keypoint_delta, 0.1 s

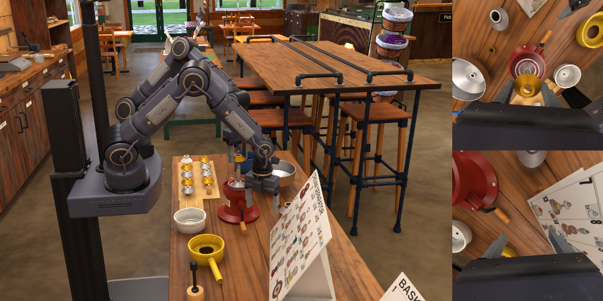R 112 720 1289, 1 100 0, 86 0 -51, 89. L 36 617 1488, -1 100 0, -80 0 -60, 57. Base. Camera 1602, -1 37 93, 100 2 0

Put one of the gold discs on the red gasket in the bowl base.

R500500500 L500508500505500503496499496 B500500500
